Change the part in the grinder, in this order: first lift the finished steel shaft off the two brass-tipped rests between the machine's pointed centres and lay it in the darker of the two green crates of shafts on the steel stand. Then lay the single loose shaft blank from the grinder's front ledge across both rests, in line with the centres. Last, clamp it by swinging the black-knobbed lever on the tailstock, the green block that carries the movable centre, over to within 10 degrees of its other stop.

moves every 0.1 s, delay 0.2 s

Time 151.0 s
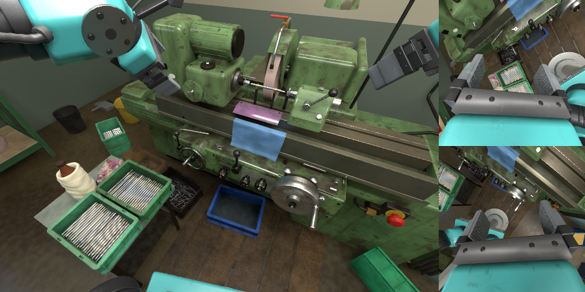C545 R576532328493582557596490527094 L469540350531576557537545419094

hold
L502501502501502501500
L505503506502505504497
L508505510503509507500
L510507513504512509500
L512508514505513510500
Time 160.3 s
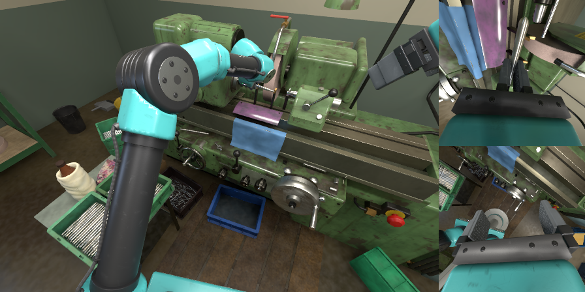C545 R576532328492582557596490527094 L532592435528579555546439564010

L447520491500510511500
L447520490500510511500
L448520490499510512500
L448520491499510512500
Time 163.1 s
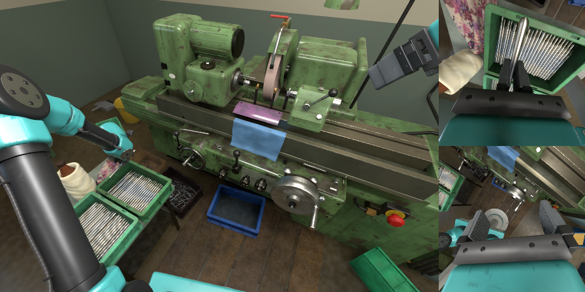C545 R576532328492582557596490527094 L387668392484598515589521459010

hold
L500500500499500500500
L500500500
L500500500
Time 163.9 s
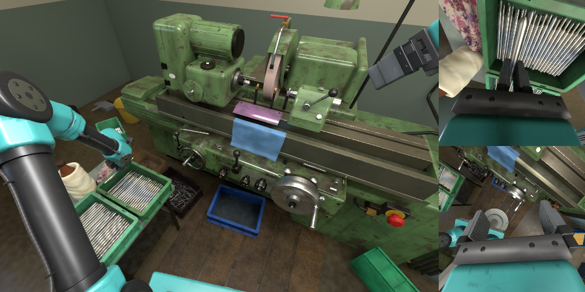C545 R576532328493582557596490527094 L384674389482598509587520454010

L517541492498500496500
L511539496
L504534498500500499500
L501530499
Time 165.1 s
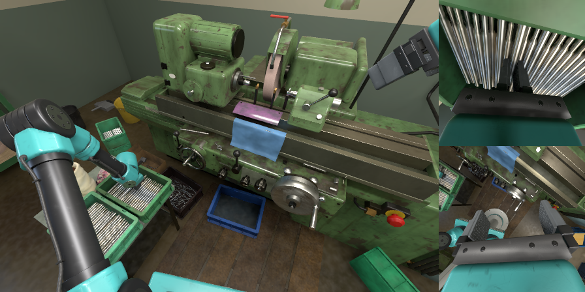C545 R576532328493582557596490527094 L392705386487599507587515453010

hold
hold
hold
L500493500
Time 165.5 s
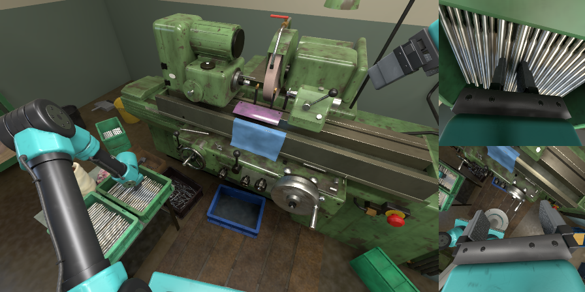C545 R576532328493582557596490527094 L392705386487599507587515453024

L500481500500500500506
L501467501
L502456503501498499506
L504451508504495499500
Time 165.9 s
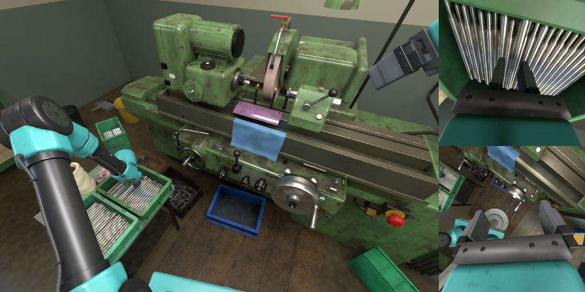C545 R576532328493582557596490527094 L392699386487599507587515453030

L506450514507492498500
L509452518509489497500
L510455521511487497505
L511458523511486497500
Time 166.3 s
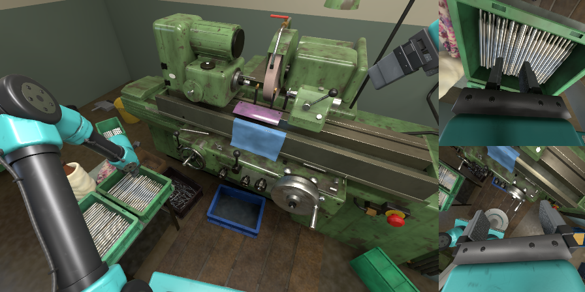C545 R576532328493582557596490527094 L394675391489598516592515465032

L512460523511486496500
L514462522509486495500
L516466522507485494504
L519471522505485493500
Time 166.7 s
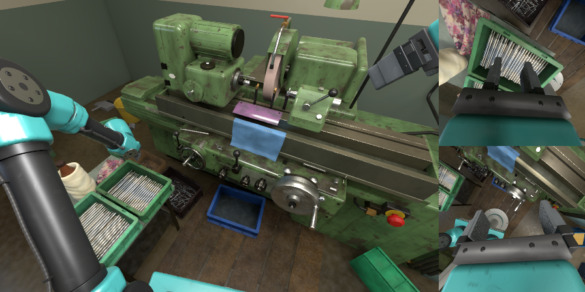C545 R576532328493582557596490527094 L399660400490596528598514485037

L520475521504484492500
L521478520503484491500
L521482519501485490503
L522485519500486490500
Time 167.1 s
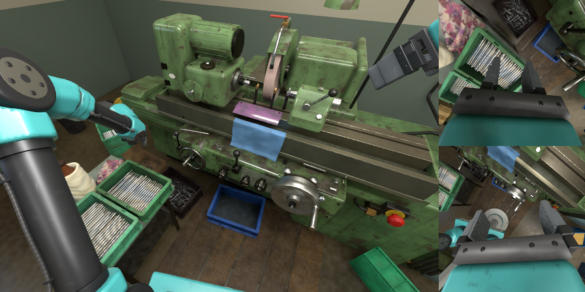C545 R576532328493582557596490527094 L408647409494594533599503510041

L523487518499486489500
L524489517498486489500
L524491517498486489500
L524492517498486489500
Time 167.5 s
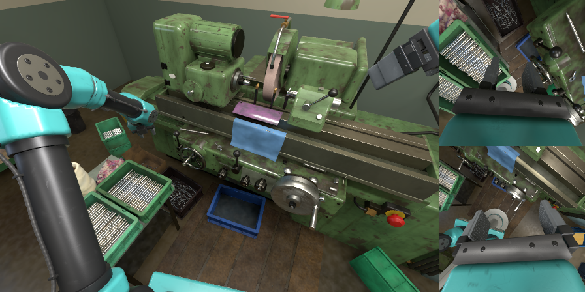C545 R576532328493582557596490527094 L418640417503595532594487531044

L523494517498486489504
L524496518498486489500
L524497518497485490500
L524500519497485491500
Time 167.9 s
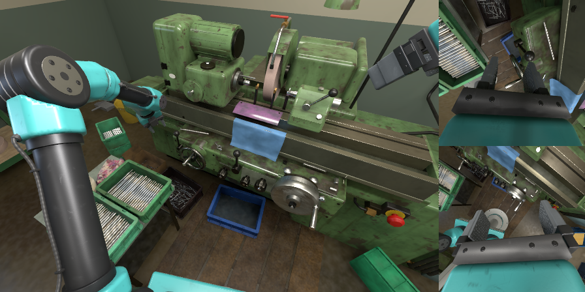C545 R576532328493582557596490527094 L428637424512594531582473551048

L524503520497484492500
L524507521497483494500
L524510521497483495500
L522515522497483496500
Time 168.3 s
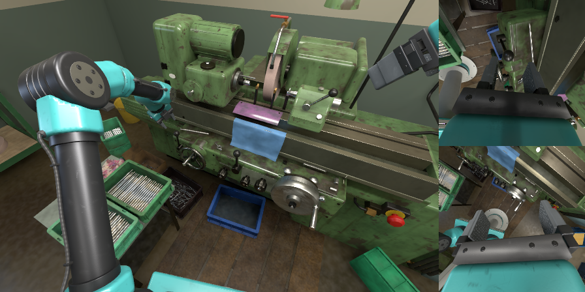C545 R576532328493582557596490527094 L439638432517594530563466570048

L522520523496483498500
L521523522496484500500
L518525520496484502500
L514522516497487502500
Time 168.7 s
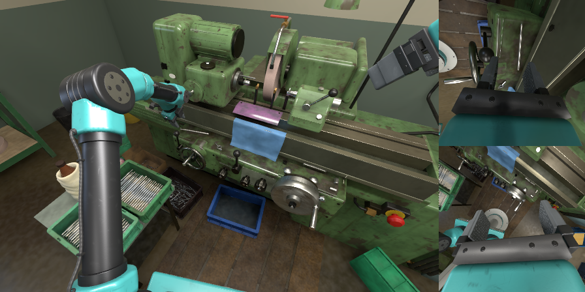C545 R576532328493582557596490527094 L449645442514595528541468585048

L510515512498491501500
L506508507499495501500
L503504503
hold
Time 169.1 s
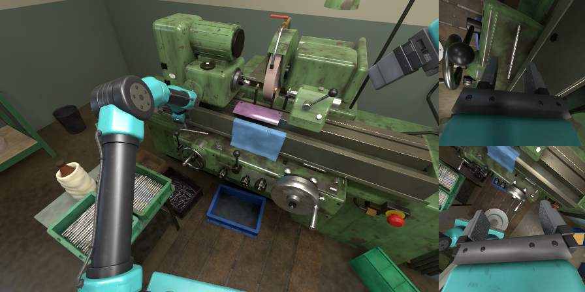C545 R576532328493582557596490527094 L455653448507596526526473593048

L499500500500500500500
L499500499500500500487
L504507501501500500500
L510516504502499499480
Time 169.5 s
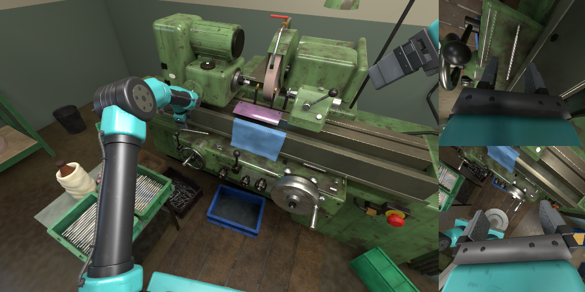C545 R576532328493582557596490527094 L455654449507596526526473593048

L514525507503499499500
L514528508503500499497
L511527507502500499500
L505521506502500499488
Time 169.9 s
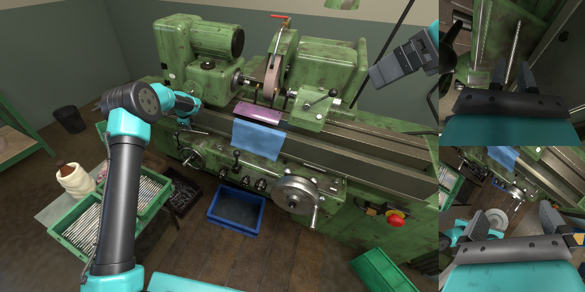C545 R576532328493582557596490527094 L460663451508595529525470592024

L502513504501500500500
L501507503
hold
L500501500
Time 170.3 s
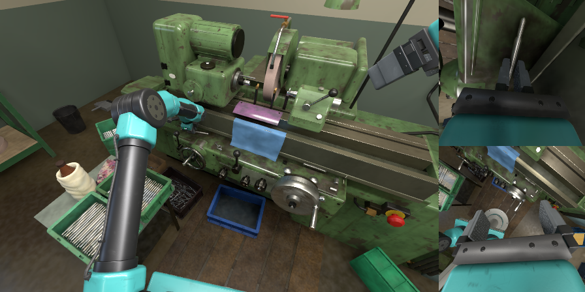C545 R576532328493582557596490527094 L462669453508595530525468592012

L500501498497500501500
L499502496492500502500
L499502494489500503500
L498502493488500503500
